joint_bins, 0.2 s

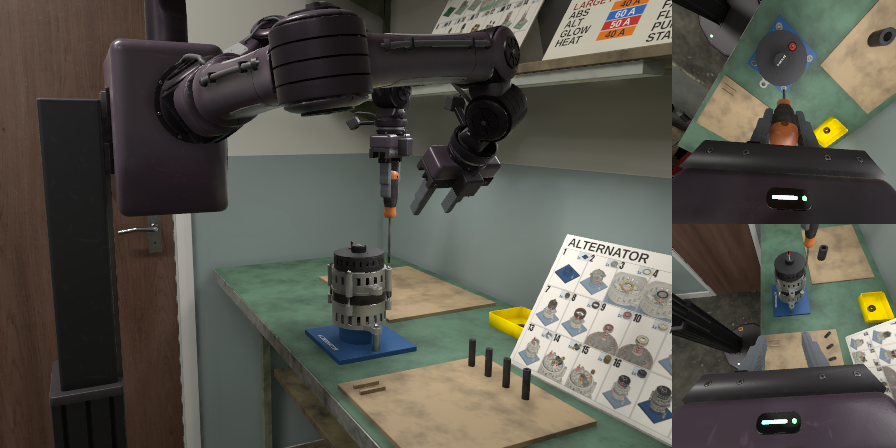R joints 126 83 -119 107 -71 46 35, 427 -276 365, 1 71 -71, 100 -1 0, 50. L joints 123 8 -117 84 -72 35 110, 511 16 355, 0 1 -100, 81 58 1, 31. Torso joints 890. Base. Camera -93 -1051 494, 40 90 -17, 91 -41 0

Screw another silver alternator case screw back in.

128 128 128 128 128 128 128 115 128 130 129 130 129 126 130 54 128 128 128 128
